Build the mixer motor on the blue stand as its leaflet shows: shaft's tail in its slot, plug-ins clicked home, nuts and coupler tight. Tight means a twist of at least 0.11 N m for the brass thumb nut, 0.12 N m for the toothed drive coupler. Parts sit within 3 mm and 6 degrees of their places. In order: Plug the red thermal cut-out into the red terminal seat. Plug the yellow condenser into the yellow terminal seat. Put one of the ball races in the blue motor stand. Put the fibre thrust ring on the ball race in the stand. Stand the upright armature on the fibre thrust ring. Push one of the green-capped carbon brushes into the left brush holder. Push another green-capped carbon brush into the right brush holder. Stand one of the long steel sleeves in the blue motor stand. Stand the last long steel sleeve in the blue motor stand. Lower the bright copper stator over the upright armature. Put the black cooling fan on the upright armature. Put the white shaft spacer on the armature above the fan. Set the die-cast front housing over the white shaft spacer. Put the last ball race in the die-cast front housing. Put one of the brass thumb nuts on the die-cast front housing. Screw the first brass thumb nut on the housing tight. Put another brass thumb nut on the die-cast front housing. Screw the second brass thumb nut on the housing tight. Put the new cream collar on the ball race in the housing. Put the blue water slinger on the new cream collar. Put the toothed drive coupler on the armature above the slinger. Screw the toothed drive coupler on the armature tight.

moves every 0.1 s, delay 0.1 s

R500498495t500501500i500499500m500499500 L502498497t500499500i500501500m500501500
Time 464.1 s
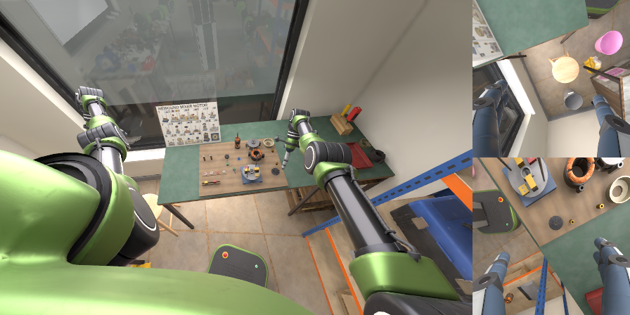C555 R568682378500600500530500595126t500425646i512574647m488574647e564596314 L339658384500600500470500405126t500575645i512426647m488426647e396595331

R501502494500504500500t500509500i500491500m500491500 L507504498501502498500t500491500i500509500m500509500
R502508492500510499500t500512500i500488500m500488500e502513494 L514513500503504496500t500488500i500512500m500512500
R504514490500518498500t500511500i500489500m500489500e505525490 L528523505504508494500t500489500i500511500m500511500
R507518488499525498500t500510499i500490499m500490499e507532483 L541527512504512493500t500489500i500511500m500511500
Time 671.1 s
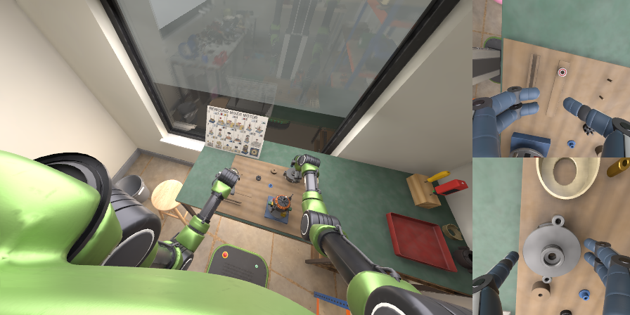C555 R590722373500600498495498400101t500440646i512558647m488559646e567642276 L493710345500600497518503598032t500525630i512476630m488476631e445657255

hold
hold
hold
Rt500507500i500493500m500491500
Rt500511500i500489500m500488500
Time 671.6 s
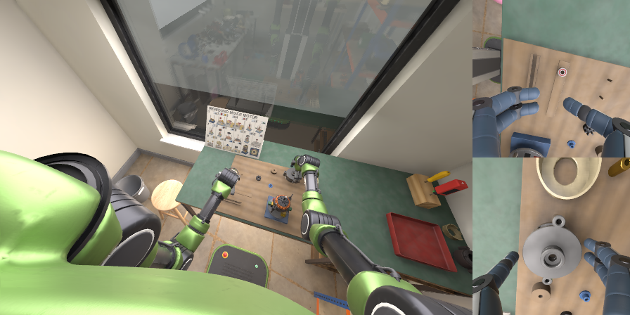C555 R591723373500600498495498400101t500440646i512558647m488559646e567642276 L493710345500600497518503598032t500525630i512476630m488476631e445657255

Rt500511500i500489500m500488500
Rt500510500i500490500m500499500
Rt500505500i500497500m500495500
Rt500517499i500488500m500485500
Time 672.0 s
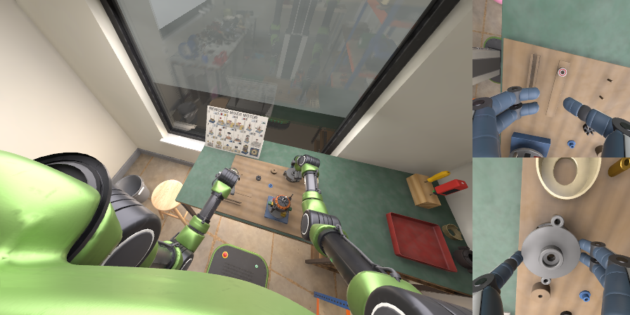C555 R591723373500600498495498400083t500450646i512549647m488550646e567642276 L493710345500600497518503598032t500525630i512476630m488476631e445657255

Rt500528497i500479499m500476499
Rt500529496i500477498m500476498
Rt500532495i500474497m500472497
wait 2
Ri500474497
hold
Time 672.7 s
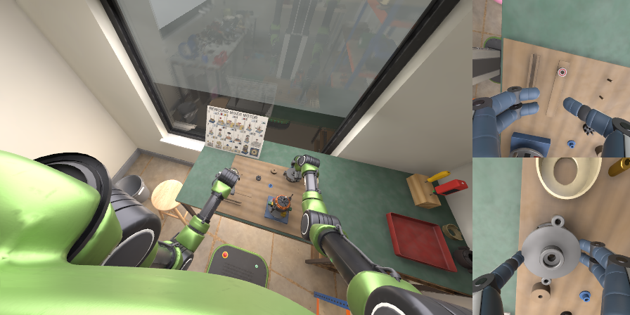C555 R590723373500600498495498400080t500452645i512549647m488548647e567642276 L493710345500600497518503598032t500525630i512476630m488476631e445657255

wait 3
R500493499
R499487498
R497476494500497500500
R494465490500493500500
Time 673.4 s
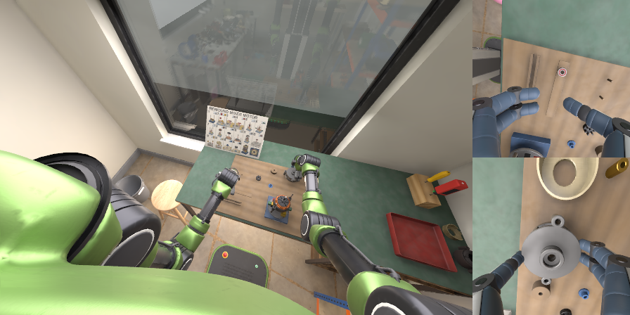C555 R590720373500600498496498400080t500452645i512548647m488548647e567643276 L492710345500600497518503598032t500525630i512476630m488476631e445657255

R490453483500489500500
R486447477500487500500t500530494i500474496m500472496
R483444471500485500500t500526496i500475497m500474497
R481444469500484500500t500523497i500477498m500476497
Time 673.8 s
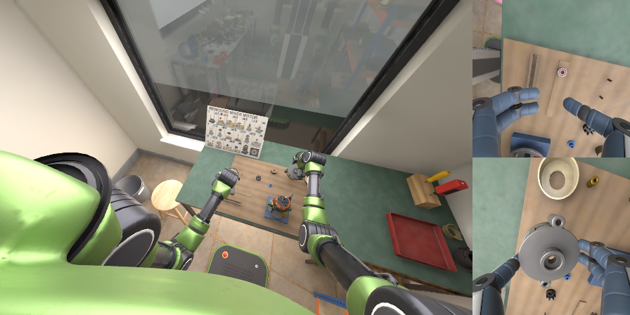C555 R587705367501600498508498400075t500455645i512547647m488547647e565647268 L492710345500600497518503598032t500525630i512476630m488476631e445657255

R480445466500483500500t500521498i500479498m500479498
R479447464499482500500t500520498i500480498
R478449462499482500500t500519498i500481498
R476451460499482500500t500518498m500480498
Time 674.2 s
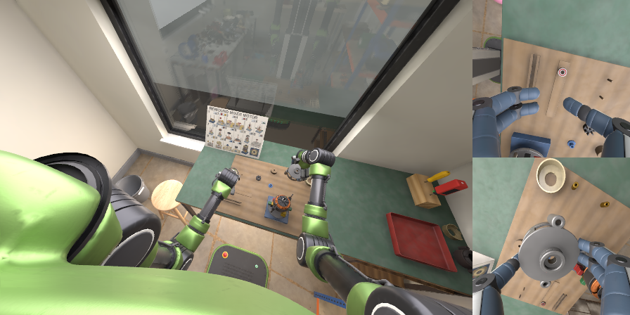C555 R580686356501600499528499404075t500455645i512547647m488547647e562651259 L493710345500600497518503598032t500525630i512476630m488476631e445657255

R474455457499483501500
R473459455499483501500t500518499i500482499
R471464452499483501500
R470470449499483500500
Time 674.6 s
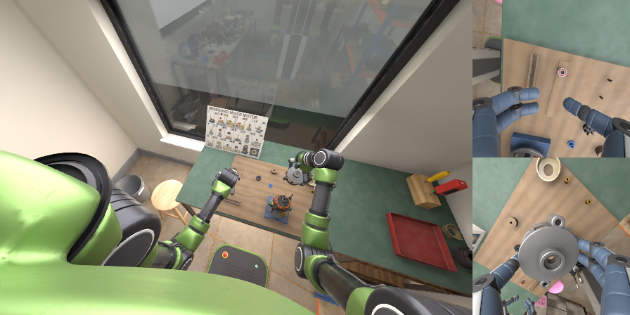C555 R571671342501600499547499412076t500454645i512547647m488547647e560654252 L493710345500600497518503598032t500525630i512476630m488476631e445657255

R469480448499484500500
R471490450499486500500
R476502459499489501500
R482512470499491501500
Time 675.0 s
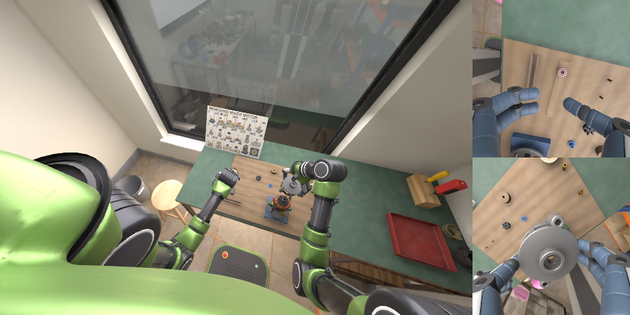C555 R561665325502600500562499422076t500454645i512547647m488547647e557656242 L493710345500600497518503598032t500525630i512476630m488476631e445657256

R490518483
R496519492499497500500
R499516498
R499512499
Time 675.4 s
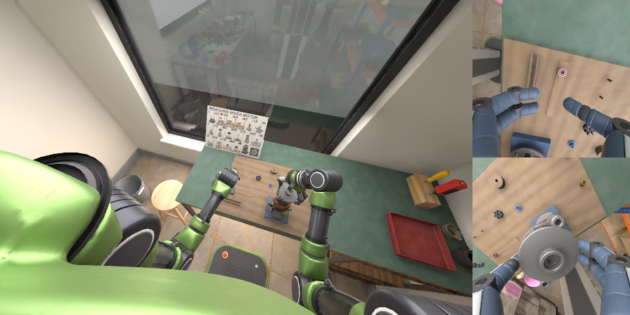C555 R558671319502600499567498426076t500454645i512547647m488547647e554657233 L493710345500600497518503598032t500525630i512476630m488476631e445657256

R499508499
R499505499 L499499499
hold
hold
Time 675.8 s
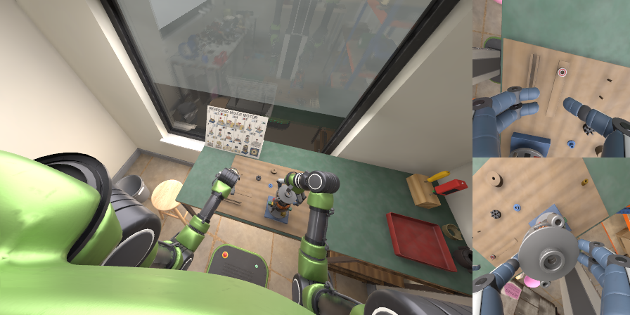C555 R558674319502600499567498426076t500454645i512547647m488547647e554657232 L493710345500600497518503598032t500525630i512476630m488476631e445657256

hold
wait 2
R500500498
hold
hold
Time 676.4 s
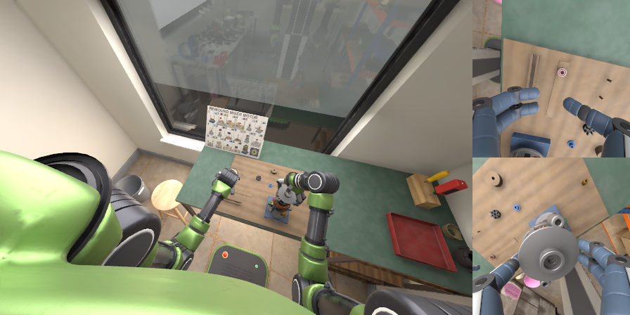C555 R558675319502600499567498426076t500454645i512547647m488547647e554657231 L493710345500600497518503598032t500525630i512476630m488476631e445657256

hold
R500502498494499497500
R500505498490499494500
R500504499490499494500
R500502499
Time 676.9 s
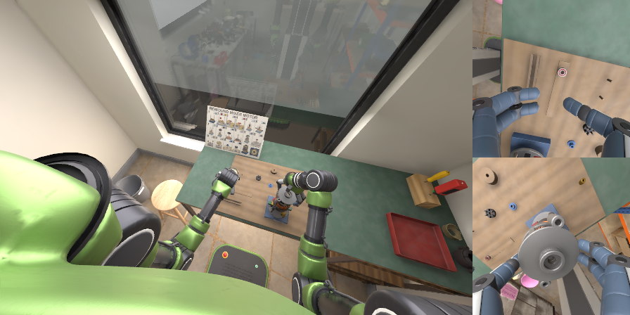C555 R558676319504600493568492427076t500454645i512547647m488547647e554657234 L493710345500600497518503598032t500525630i512476630m488476631e445657256

hold
hold
hold
R500503498
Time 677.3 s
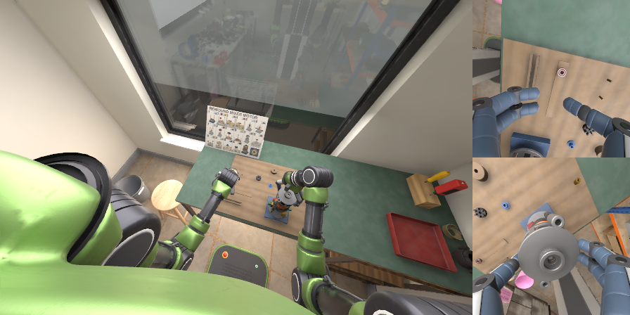C555 R558676318508599488568486428076t500454645i512547647m488547647e555657235 L493710345500600497518503598032t500525630i512476630m488476631e445657255

R500508499
R500510499
R500509499
R500507499
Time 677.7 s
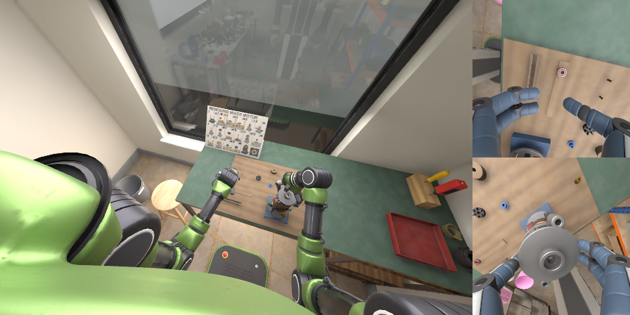C555 R558679319507599488568486428076t500454645i512547647m488547647e554657235 L493710345500600497518503598032t500525630i512476630m488476631e445657256

R500505499
R499503498
hold
hold
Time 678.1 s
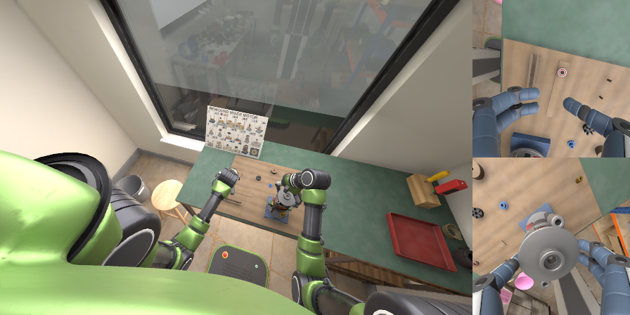C555 R558681318507599488568486428076t500454645i512547647m488547647e554657234 L493710345500600497518503598032t500525630i512476630m488476631e445657256

R500499499
hold
hold
R500509499
R500518499
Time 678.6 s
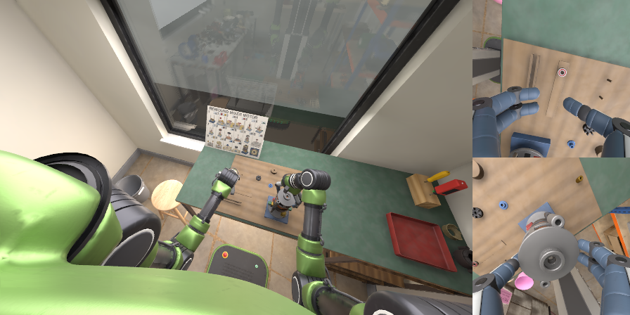C555 R558681318507599488568486428076t500454645i512547647m488547647e554657233 L493710345500600497518503598032t500525630i512476630m488476631e445657256

R499522499
R499520499
R500516498
R500512498
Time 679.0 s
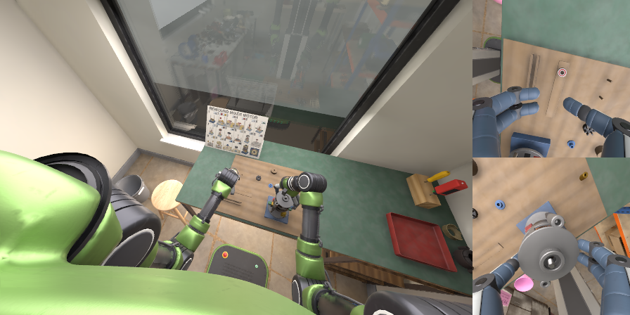C555 R558688319508599488568486428076t500454645i512547647m488547647e554657231 L493710345500600497518503598032t500525630i512476630m488476631e445657256

R500508498
R500506498
hold
hold
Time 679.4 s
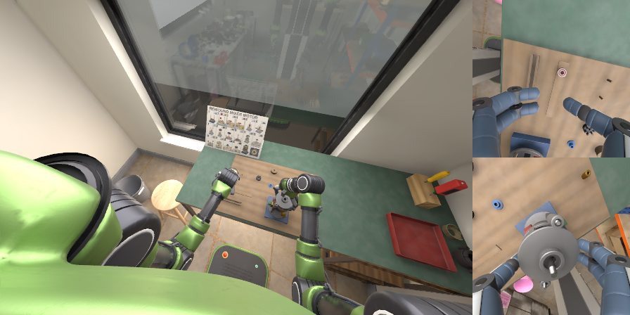C555 R558691318508599488568486428076t500454645i512547647m488547647e554657230 L493710345500600497518503598032t500525630i512476630m488476631e445657255

R500500498
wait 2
Rt500510500i500491500m500491500
Rt500501500i500500501m500500501
Rt500499500i500502500m500501500
R500500498t500498500i500503500m500502500
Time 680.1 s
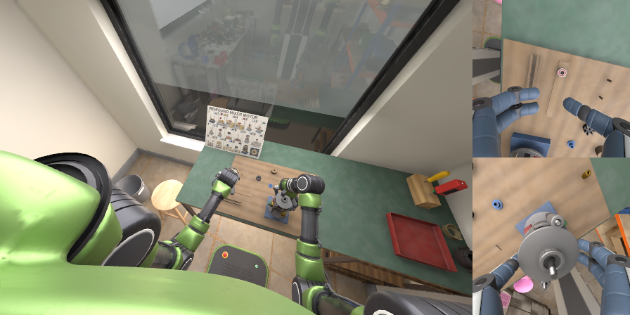C555 R558692318508599488568486428078t500453645i512548647m488547647e554657230 L493710345500600497518503598032t500525630i512476630m488476631e445657256

Rt500497500i500503500m500503500
Rt500492500i500507500m500508500
Rt500487500i500509499m500510499
Rm500508499
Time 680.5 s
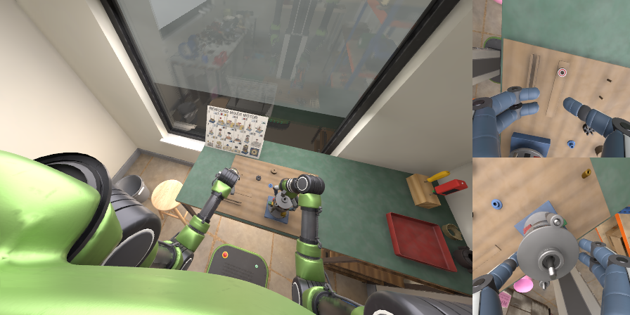C555 R558692318508599488568486428087t500448645i512552647m488551647e554657230 L493710345500600497518503598032t500525630i512476630m488476631e445657256

Rt500495501m500504500
Rt500500501i500502500
hold
hold
Rt500501500
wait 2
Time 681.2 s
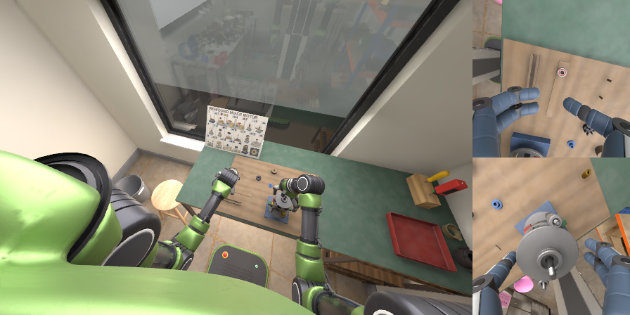C555 R558692318507599488568486428102t500440646i512559646m488559647e554657230 L493710345500600497518503598032t500525630i512476630m488476631e445657256

hold
R500498499
R500495499
R500490499
R499486499
R499479499
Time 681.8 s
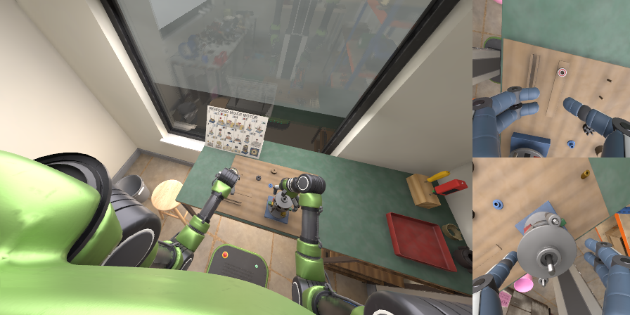C555 R558690318507599488568486428102t500440646i512559646m488559647e554657230 L493710345500600497518503598032t500525630i512476630m488476631e445657256

R499472499
R506472506501497500500
R517480519501493500500
R530494530501488501500
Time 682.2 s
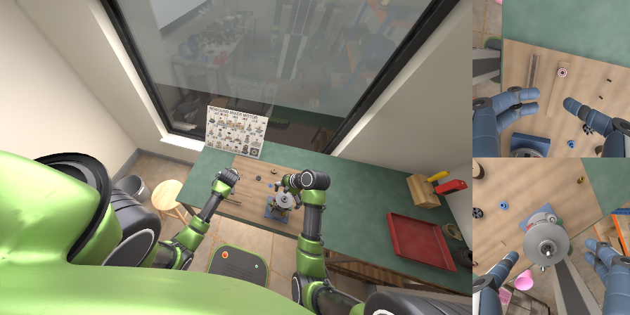C555 R559681320508599489569487429102t500440646i512559646m488559647e554657233 L493710345500600497518503598032t500525630i512476630m488476631e445657256

R541509535501485501500
R548520531502483502500
R551528523503482502500
R553532512503482502500
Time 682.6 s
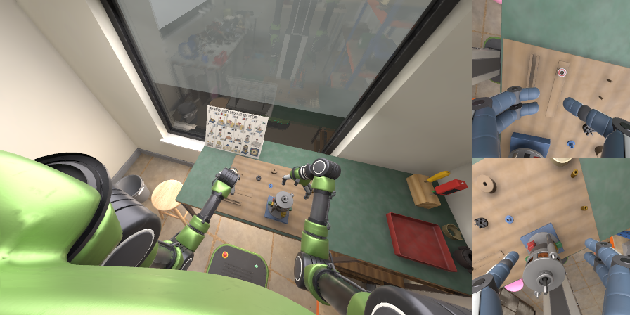C555 R573685331508599492581489442102t500440646i512559646m488559647e559655245 L493710345500600497518503598032t500525630i512476630m488476631e445657255

R553535501503481502500
R552535492503482502500 L498503501
R550536482502482502500 L495511506
R546533476502483502500 L492520511
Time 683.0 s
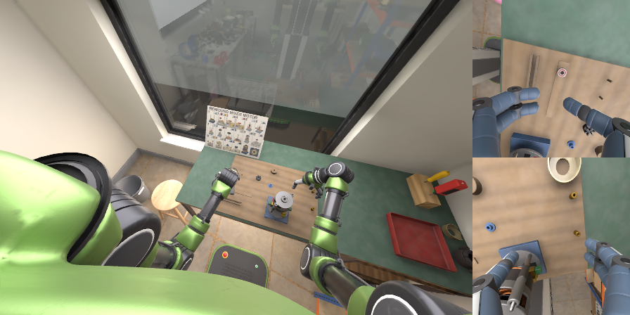C555 R591697331506600497592493461102t500440646i512559646m488559647e564654251 L492710346500600497518503598032t500525630i512476630m488476631e445657256

R541530471501484501500 L489528514501500500500
R532524471501487501500 L489529514
R524518474501490501500 L490526510
R515511481 L494518506
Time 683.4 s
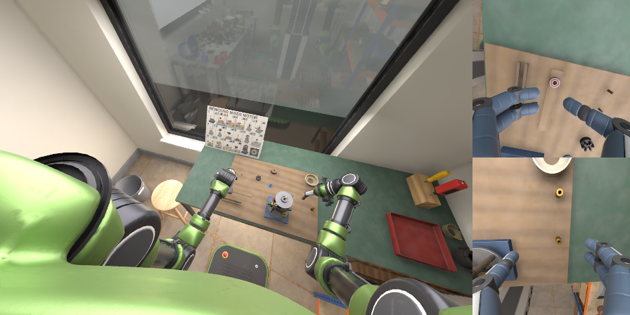C555 R605707322504600499598496478102t500440646i512559646m488559647e569653249 L489720350500600497518503598032t500525630i512476630m488476631e446657257

R507505489500497500500 L496509502501500500500
hold
L499500500
hold
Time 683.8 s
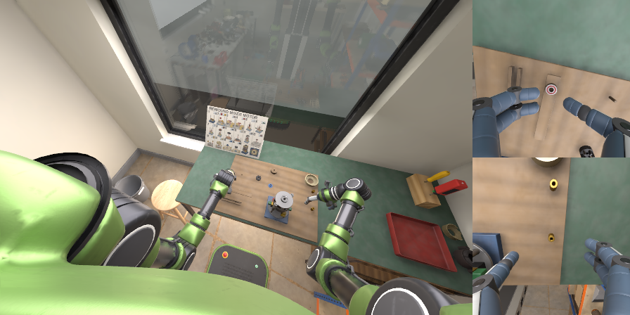C555 R608709319503600500598497482102t500440646i512559646m488559647e569654248 L488723352500600498518502598032t500525630i512476630m488476631e447657258

hold
L500506499
L500513498
L500517498
L500517499
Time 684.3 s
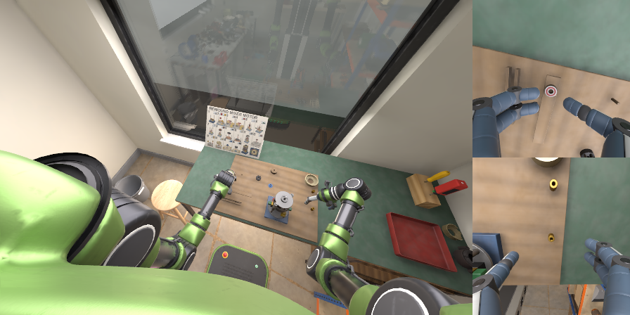C555 R608709319503600500598497482102t500440646i512559646m488559647e569654248 L488726352500600498518502598032t500525630i512476630m488476631e447657259

L500514499
L500511499
L499507499
L499505500
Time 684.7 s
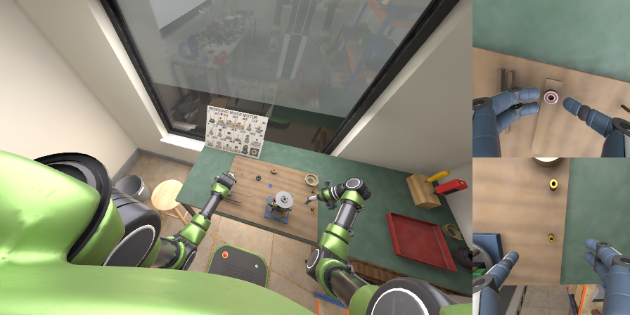C555 R608709319503600500598497482102t500440646i512559646m488559647e569654248 L488731352500600498518502598032t500525630i512476630m488476631e447657259

hold
hold
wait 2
Lt500495500i500505500m500505500
hold
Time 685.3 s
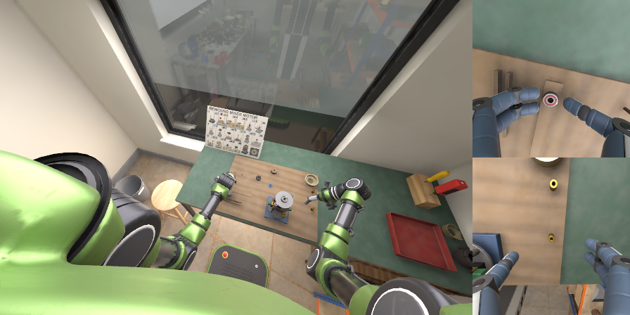C555 R608709319503600500598497482102t500440646i512559646m488559647e569654248 L488732352500600498518502598032t500525630i512476630m488476631e447657260

Lt500495500i500505500m500505500
Lt500495500i500505500m500505500
Lt500495500i500505500m500505500
Lt500495500i500505500m500505500
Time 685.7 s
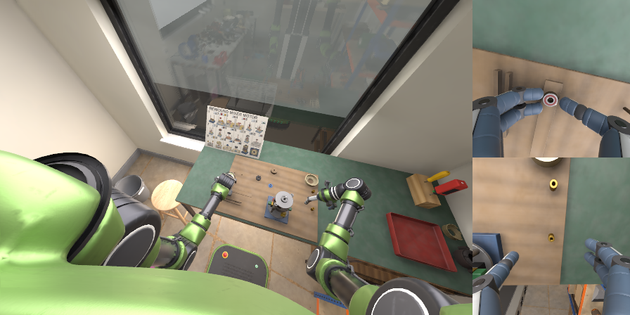C555 R608709319503600500598497482102t500440646i512559646m488559647e569654248 L488732352500600498518502598020t500519630i512482630m488482631e447657260

Lt500495500i500505500m500505500
Lt500495500i500500501m500505500
Lt500499499i500501499m500501499
Lt500497497i500503498m500503498
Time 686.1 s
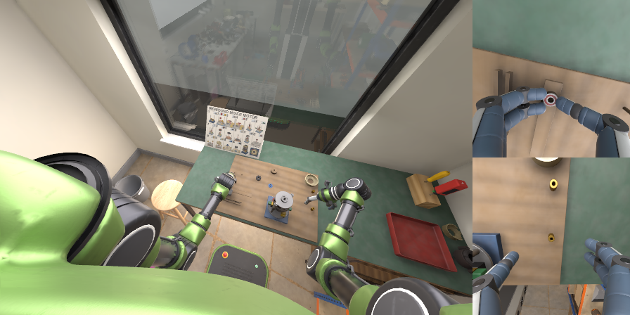C555 R608709319503600500598497482102t500440646i512559646m488559647e569654248 L488732352500600498518502598012t500514630i512485631m488486632e447657260

Li500503498
hold
Lt500498500i500504499
Lt500498500i500503499
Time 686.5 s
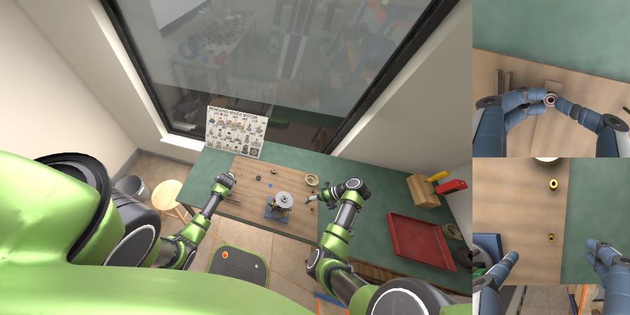C555 R608709319503600500598497482102t500440646i512559646m488559647e569654248 L488732352500600498518502598010t500513628i512486631m488486631e447657260

hold
hold
hold
Rt500503500i500495500m500497500 L500497499
Rt500511500i500488500m500489500 L500491498
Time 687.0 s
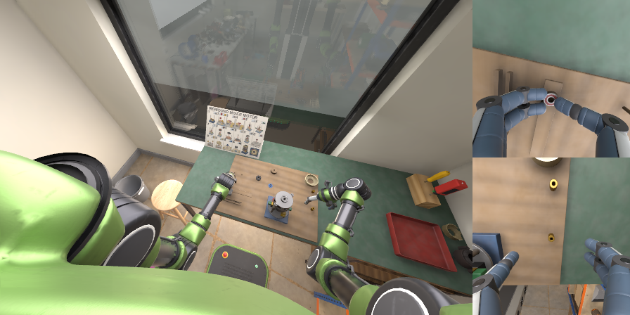C555 R608709319503600500598497482102t500440646i512559646m488559647e569654248 L488732352500600498518502598010t500513628i512486631m488486631e447657260

Ri500488500m500489500 L503481497
Rt500511500i500488500m500489500 L507470495501500500500
Rt500511500i500488500m500489500 L517460491t500497498
Rt500511500i500488500m500488500 L526455486
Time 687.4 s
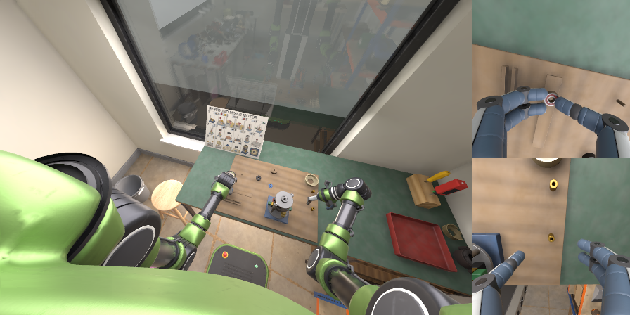C555 R608709319503600500598497482080t500451646i512547646m488548647e569654248 L489726351500600498518501598009t500513629i512486631m488487631e447657258

Rt500511500i500488500m500488500 L535454483
Rt500512500i500488500m500488500 L540456481501500500500
Rt500512500i500488500m500488500 L544458480
Rt500513500i500488500m500488500 L545460478
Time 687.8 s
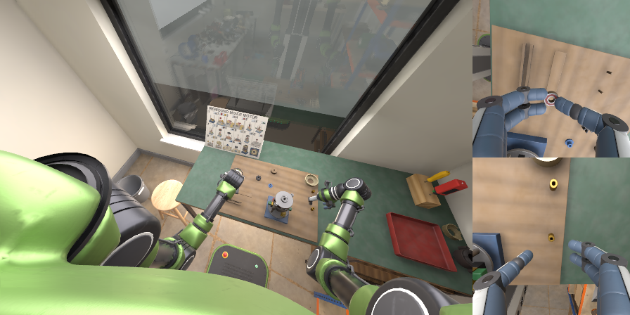C555 R608709319503600500598497482052t500464646i512533647m488534647e570654248 L500711346500600500518500598009t500513629i512486631m488487631e446657259

Rt500506500i500497500m500495500 L546463477
Rt500509497i500494498m500493498 L547464477501500500500
Rt500504500i500497500m500496500 L548466476
Rt500507498i500496499m500495499 L549467476
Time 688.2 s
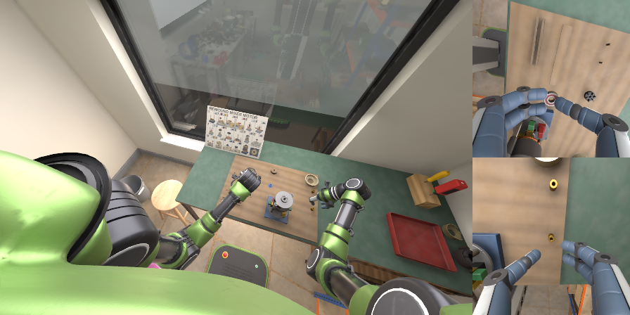C555 R608709319503600500598496482031t500476645i512523646m488524647e569654248 L516698339500600501518499598009t500513629i512486631m488487631e450657263

Rt500515495i500489497m500489497 L550469476500500499500
Rt500502500i500499500m500498500 L550470476
Rt500508497i500493498m500493498 L551471475501500499500
Rt500492503i500504502m500503502 L550473475
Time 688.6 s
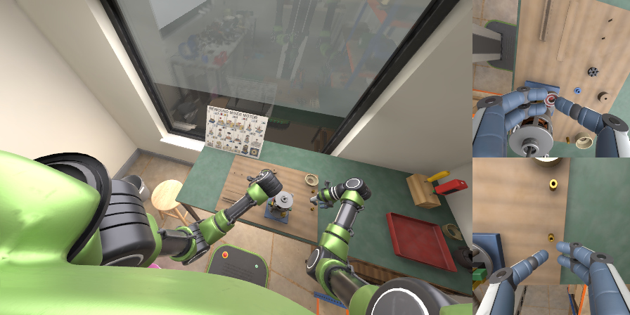C555 R608709319503600500598496482011t500488642i512515644m488516645e569654248 L533687330500600502518498598009t500513629i512486631m488487631e460656268

Ri500503502 L548477476
Rm500504502 L543482478500500500500
L535490483
L525497487
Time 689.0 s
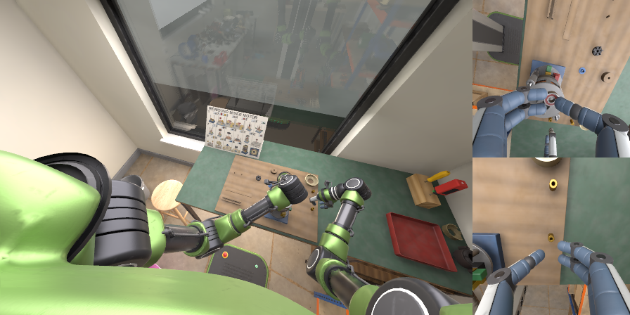C555 R608709319503600500598497482020t500481645i512518646m488518646e569654248 L550679322500600504518496598009t500513629i512486631m488487631e472653271

L513500493
L505501496t500496498m500502500
hold
hold
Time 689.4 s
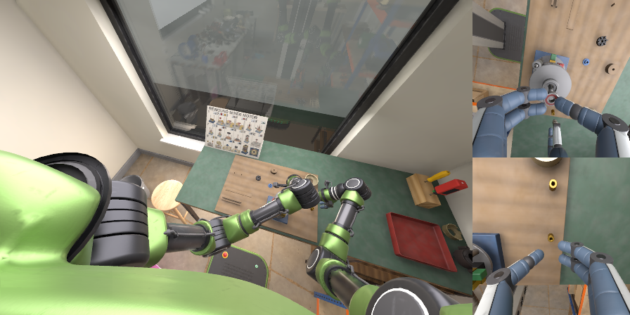C555 R608709319503600500598497482022t500480645i512519647m488518647e569654248 L557678319500600504518497598009t500513629i512486631m488487631e477652272

hold
hold
hold
hold
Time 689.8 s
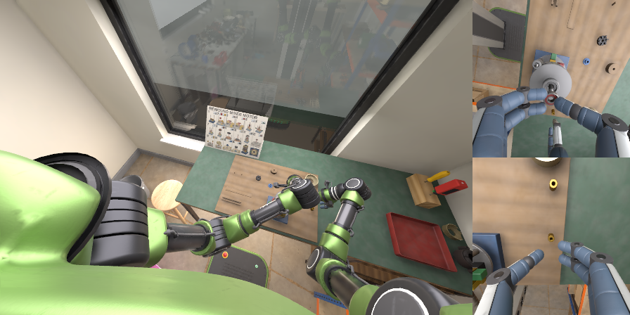C555 R608709319503600500598497482022t500480645i512519647m488518647e569654248 L557678319500600503518497598009t500513629i512486631m488486631e477652272

L497499499
hold
hold
hold
hold
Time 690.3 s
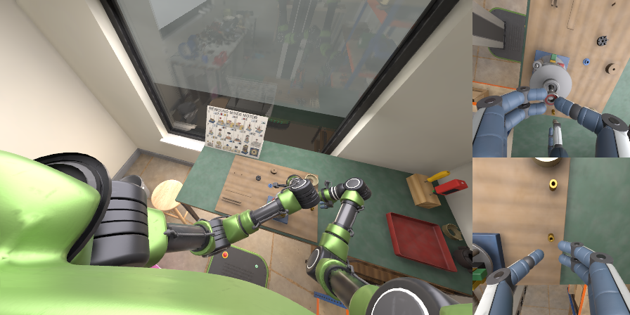C555 R608709319503600500598497482022t500480645i512519647m488518647e569654248 L557678319500600503518497598009t500513629i512486631m488486631e477652272

L499504500
L499509500
L499511500
L499509499
L499507499
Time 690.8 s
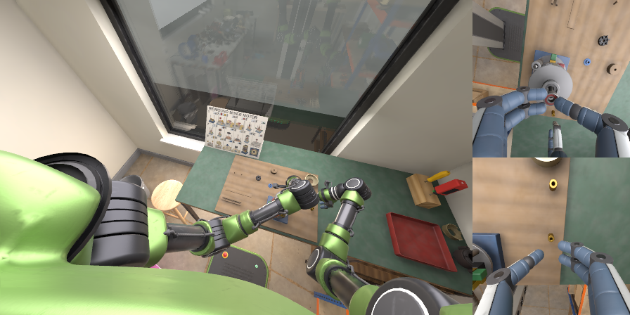C555 R608709319503600500598497482022t500480645i512519647m488518647e569654248 L557681319500600503518497598009t500513629i512486631m488486631e476652271

L499505499
L498503499
hold
hold
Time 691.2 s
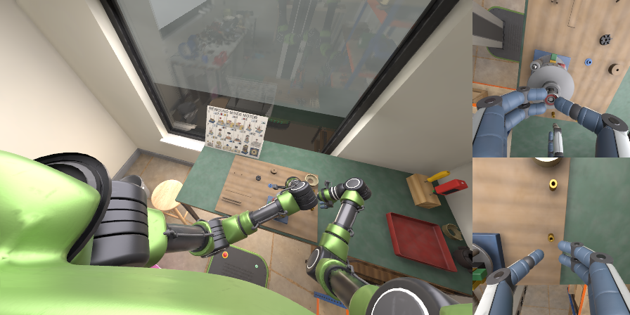C555 R608709319503600500598497482022t500480645i512519647m488518647e569654248 L557683319500600503518497598009t500513629i512486631m488486631e476652271

hold
L499504499
L499509499
L499511499
L499508500
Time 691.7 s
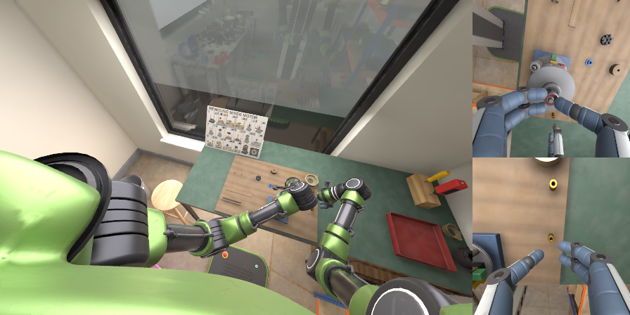C555 R608709319503600500598497482022t500480645i512519647m488518647e569654248 L557684319500600503518497598009t500513629i512486631m488486631e475652271

L499505500
L498504500
hold
hold
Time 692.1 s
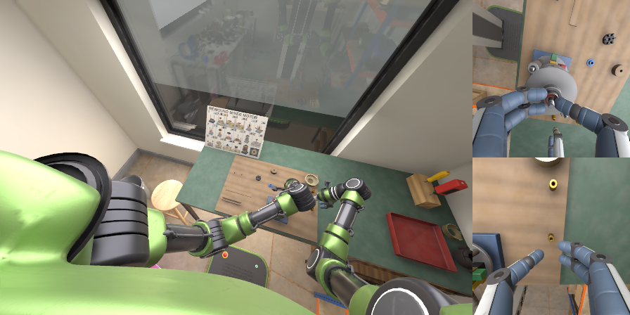C555 R608709319503600500598497482022t500480645i512519647m488518647e569654248 L557687319500600503518497598009t500513629i512486631m488486631e475653271

hold
Lt500498499i500501500m500501500
Lt500499500i500501500m500501500
Lt500502500i500498500m500498500
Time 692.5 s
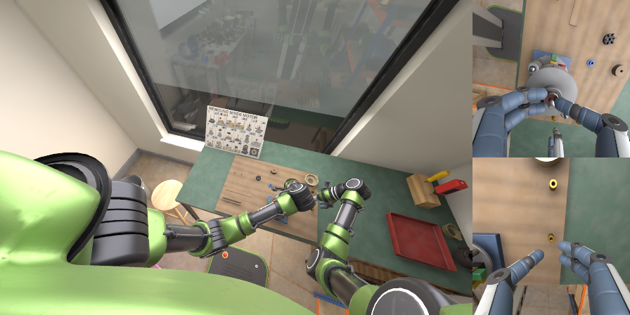C555 R608709319503600500598497482022t500480645i512519647m488518647e569654248 L557687319500600503518497598009t500513629i512486631m488486632e475653271

Lt500503500i500497500m500497500
Lt500505500i500495500m500495500
L499499499t500508500i500492500m500492499
Li500495500m500494499
